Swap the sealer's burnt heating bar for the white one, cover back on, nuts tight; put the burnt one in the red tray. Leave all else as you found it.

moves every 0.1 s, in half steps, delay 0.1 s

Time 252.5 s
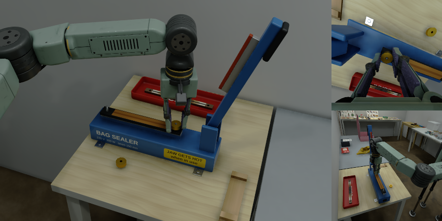C539 R516661426500600500400500497026e427611421

R499502502500502500511
hold
R500500500
hold
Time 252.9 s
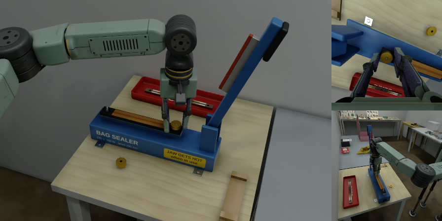C539 R516661426500600500400500497037e426611421

hold
R500500500
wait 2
R500494500500490500508
R500488500500480500500
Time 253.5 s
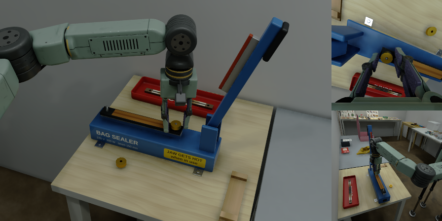C539 R516661426500600500400500495038e426611421

R500480500499472502500
R498474499499466502500
R486466495500464500500
R471466489500464500500
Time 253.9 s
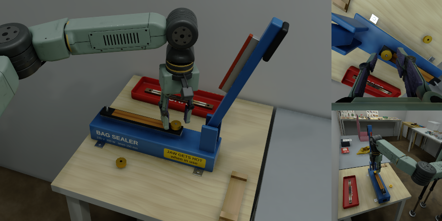C539 R515656426500600499404500472045e426608421

R443482477500464500500
R420504468500464500500
R408522464500462500500e406512505
R409534463499464502500
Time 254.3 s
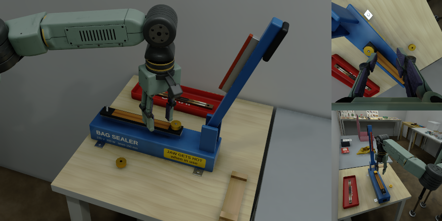C539 R500655420500600500415501448045e411607421

R412548465499464502500
R420560468499464502500
R438568476497464500500
R458570483497464500500
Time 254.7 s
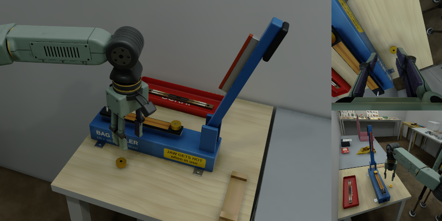C539 R484667413500600500431500427045e394611420

R477558491499468502500
R491542496500472500500
R498526499500480500500
R500516500500488500500
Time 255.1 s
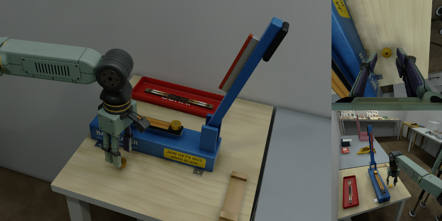C539 R481676412500600500447500415045e391615420

R500508500
hold
hold
R500510500500500500492
R500522500
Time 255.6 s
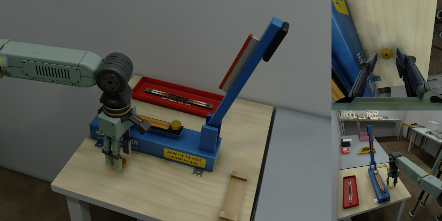C539 R481677412500600500449500414045e391616420

R500526500
R499520502500502500482
R500510503
hold
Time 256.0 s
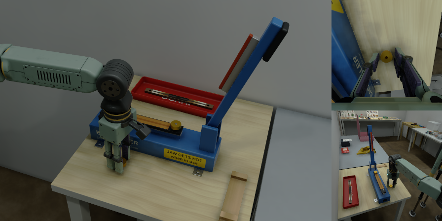C539 R481682412500600500449500414030e391618420

hold
hold
R498492499
R498484499500498500490
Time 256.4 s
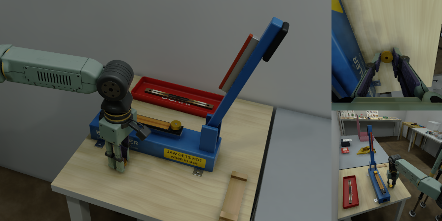C539 R481682412500600500449500414026e391617420

R499470502500490500500
R500458507500478500500
R493440520500468500500
R486430537500464500500
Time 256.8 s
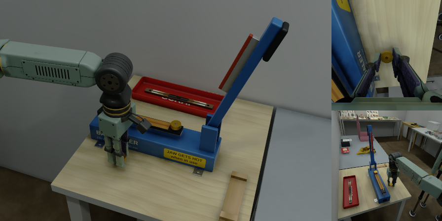C539 R481675413500600500458500409026e390613420

R479426554500460500500
R476434566500460500500e482474490
R473442576500460500500
R471452580500460500500
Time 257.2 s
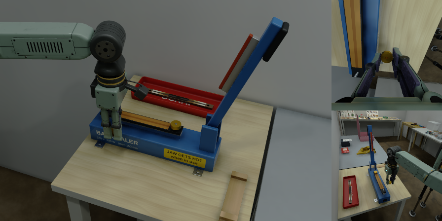C539 R476660425500600500485500401026e386607417

R472462575500460500500
R476474566500462500500
R483490549502460501500
R490506532502462501500
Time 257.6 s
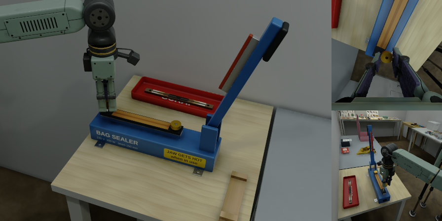C539 R471653440501600499514499401026e384603416

R494514515502466501500
R498514503500472500500
R501510498500480500500
R501506498500488500500
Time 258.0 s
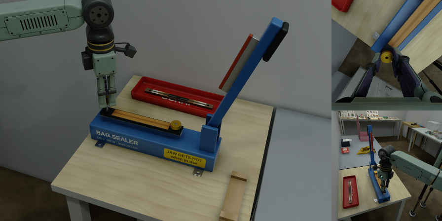C539 R470656443500600500537500407026e384603416

hold
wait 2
R500500500
R500502500
R500506500
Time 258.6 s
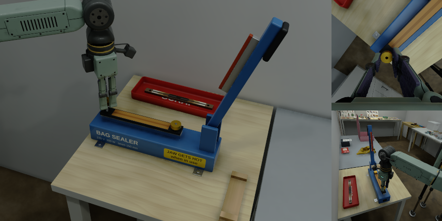C539 R470656443500600500540500408026e384603416

R500508500
R500510500
R500510500
R500510500
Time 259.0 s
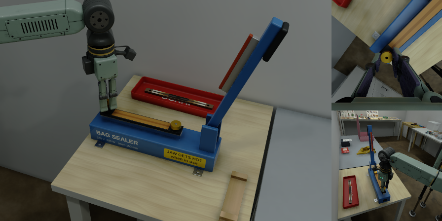C539 R470658443500600500540500408026e384604416

R500510500
R500510500
R499510502
R500508500
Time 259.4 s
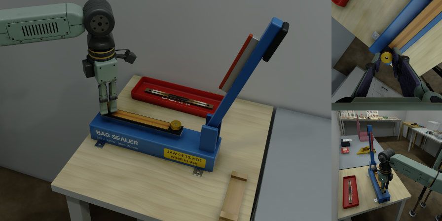C539 R470660443500600500540500408026e384605416

hold
R500500500
hold
hold
hold
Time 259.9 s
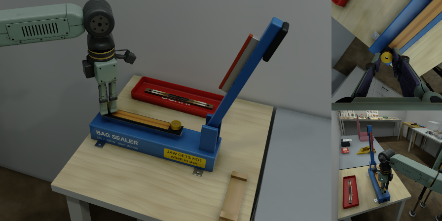C539 R470660443500600500540500408026e384605416

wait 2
R500500500500542500500
R500500500500584500500
R500500500500606500500
R500500500500608500500
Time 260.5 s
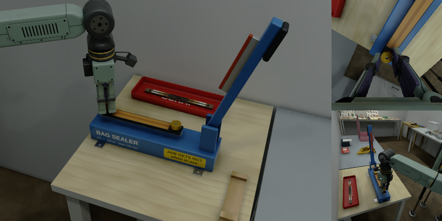C539 R470660443500600500503500400026e384607417

R500500500500608500500
R500500500500606500500
R500500500500604500500
R501500498500608500500
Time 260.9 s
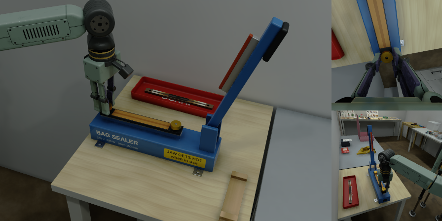C539 R470660443500600500432500427026e384610418

R500500497500606500500
R498500499498608499500
R498500499498606499500
R498500499500608500500
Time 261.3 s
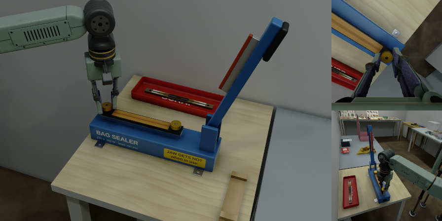C539 R470660443500600499400500495026e385613418

R500500497500606500500
R498500499500608500500e497488498
R497500498500608500500
R497500498500602500500
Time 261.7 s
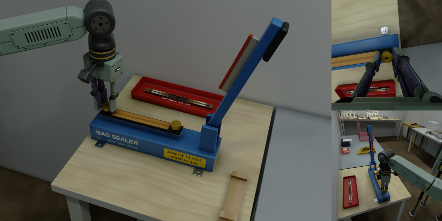C539 R470660443500600500425500566026e385612418

R497500498500566500500
R497502498500526500510
R496502499499506502509
R497500500
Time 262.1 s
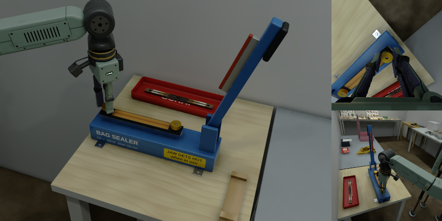C539 R470661443500600500456500590029e384614418

hold
R501500498500500500500
hold
R500500500
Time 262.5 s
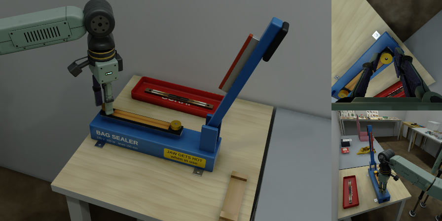C539 R470660443500600500456500590035e384613418

hold
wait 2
R500500500500454500500
R500500500500408500500
R500500500500390500500
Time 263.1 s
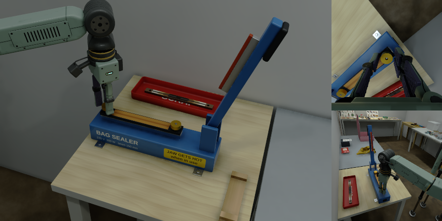C539 R470661443500600500438500578035e384612418

R500500500500388500500
R500500500500388500500
R500500500500386500500
R500500500500386500500
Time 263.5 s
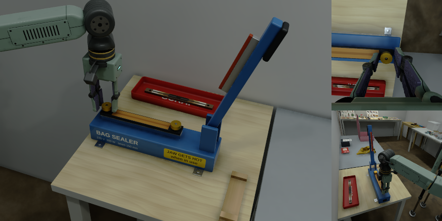C539 R470661443500600499400500509035e384609417

R500500500500386500500
R500500500500384500500
R500500500500386500500
R500500500500386500500
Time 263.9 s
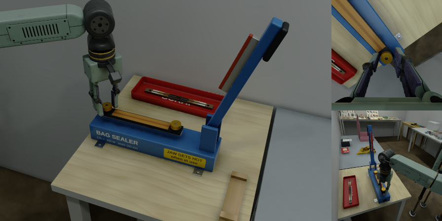C539 R470661443500600500427500432035e384605416

R499500502500388500500
R499498502500386500500
R500498500500388500500
R500500500500386500500
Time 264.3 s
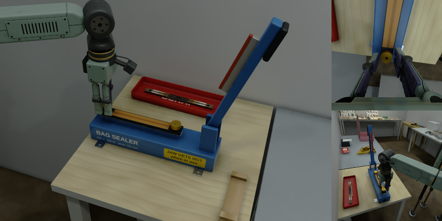C539 R470660443500600500500500400035e384600415

R500500500500386500500
R500500500500384500500
R500500500500384500500
R500500500500386500500e500500500
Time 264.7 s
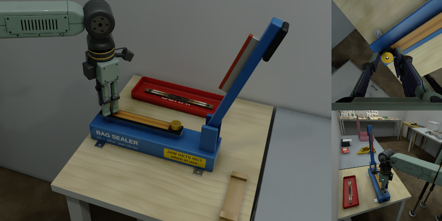C539 R470661443500600500573500432035e385594413

R500500500500388500500
R500500500500384500500e501498498
R500500500500384500500e499506502
R501500498500386500500
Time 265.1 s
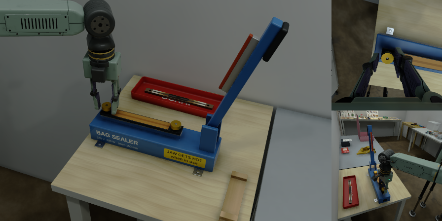C539 R470661443500600500600500507035e385595414

R500500500500386500500e501492498
R500500500500386500500e502504501
R500500500500388500500
R500500500500386500500e503486495
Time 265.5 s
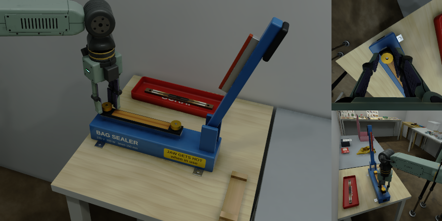C539 R470661443500600500562500578035e385594413

R500498500500392500484
R500500500500432500500
R500500500500472500500
hold
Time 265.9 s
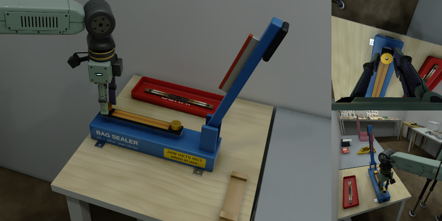C539 R470661443500600500506500600027e385591412

R500500500
R500500500500500500500
hold
R500500500500500500490
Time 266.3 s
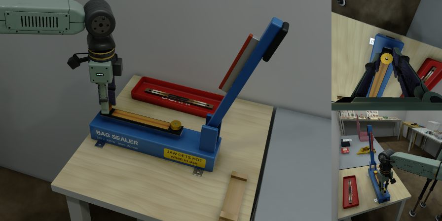C539 R470661443500600500505500600026e385591412

hold
hold
R500500500500546500500
R500500500500590500500
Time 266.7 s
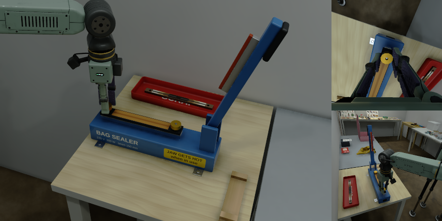C539 R470661443500600500507500600026e385591413

R500500500500612500500
R500500500500612500500
R500500500500614500500
R500500500500612500500
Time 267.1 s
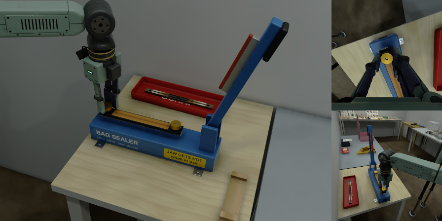C539 R470661443500600500576500565026e384597414

R500500500500614500500
R498500499500614500500
R498500499500614500500e497530508
R498500499500614500500
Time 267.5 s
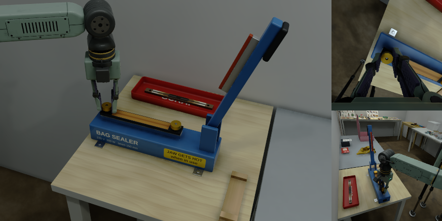C539 R470661443500600500599500489026e384602416

R498500499500614500500
R498500499500614500500
R498500499500614500500
R498500499500612500500
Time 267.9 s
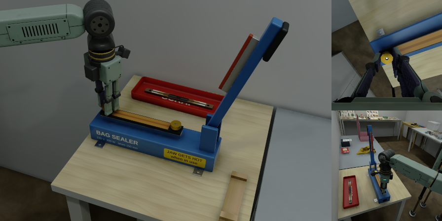C539 R470661443501600500560500420026e384607417

R498500499500612500500
R497500500500614500500
R497500500500616500500
R497502500502614501500
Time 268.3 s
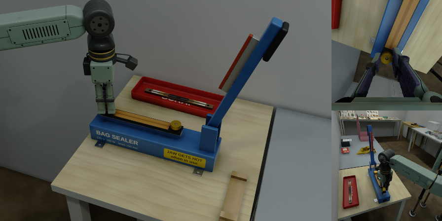C539 R470661443501600499482500402026e384610417

R497502500502612501500e500520503
R497502500500614500500
R497502500500614500500
R497502500500614500500
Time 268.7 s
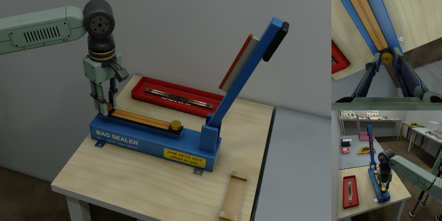C539 R470661443500600499416500446026e384614418

R497502500500612500500
R497502500501612498500e497488498
R499502502501614498500
R499502502500614500500
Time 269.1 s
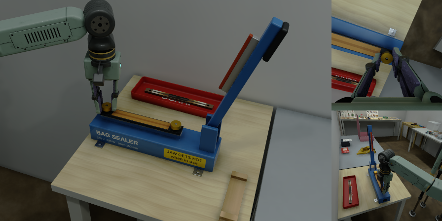C539 R470661443500600499403500525026e384613418

R499502502500612500500
R499502502500606500500
R499502502500570500500
R499502502500528500510
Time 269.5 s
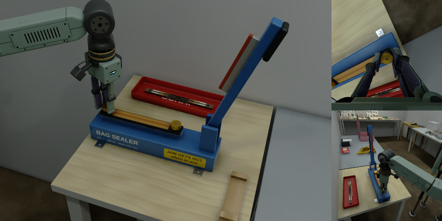C539 R470661443500600499447500585026e385615418

R499502502500506500509
hold
R501498498500500500500
hold
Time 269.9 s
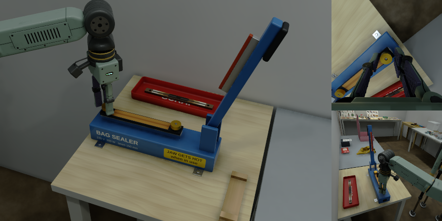C539 R470661443500600499452501588035e385615418

hold
hold
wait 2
R500500500500454500500
R500500500500408500500
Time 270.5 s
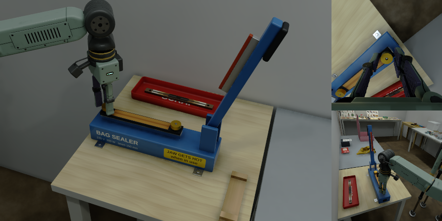C539 R470661443500600499450500587035e385615418

R500500500500386500500
R500500500500386500500
R500500500500386500500
R500500500500388500500
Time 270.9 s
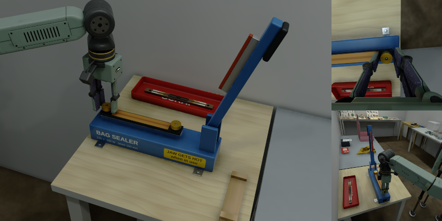C539 R470661443500600499403500524035e384611418

R499500502500384500500
R500500500500386500500
R500500500500384500500
R500500500500388500500
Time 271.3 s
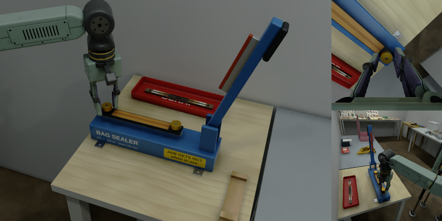C539 R470661443500600500417500444035e384608417

R499500502500388500500
R500500500500386500500
R500500500500386500500
R500500500500386500500
